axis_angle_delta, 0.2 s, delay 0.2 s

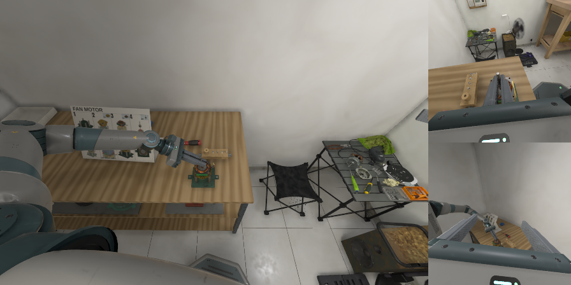R 442 -311 1435, 35 93 -7, 89 -36 -27, 128. L 532 187 991, 20 -78 -59, -97 -25 1, 7. Base. Head 16 49. Camera 129 20 1645, 62 17 -76, 27 -96 0

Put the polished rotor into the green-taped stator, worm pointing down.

right position: 0.0 0.0 0.0; rotation: 0.83 0.56 0.01 0.1
left position: 0.0 0.0 -0.1; rotation: -0.67 0.10 0.74 0.1; gripper: 4.0
base: 0.0 0.0 0.0
head: 0.1 0.0
